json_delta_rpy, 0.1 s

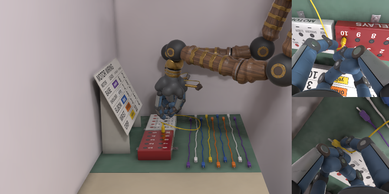R 649 -339 57, -1 0 -100, 0 100 0, 0, tips 0 17 153, 14 -1 179, 0 -24 111, -14 0 178. L 654 -65 120, 18 -18 -97, -69 68 -26, 0, tips 0 -9 163, 20 -1 179, 0 25 113, -20 0 179. Base. Camera 522 1474 600, 14 -96 -25, -99 -12 -6

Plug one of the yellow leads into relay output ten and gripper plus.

{"right": {"position": {"x": 0.2, "y": -1.4, "z": -2.6}}}
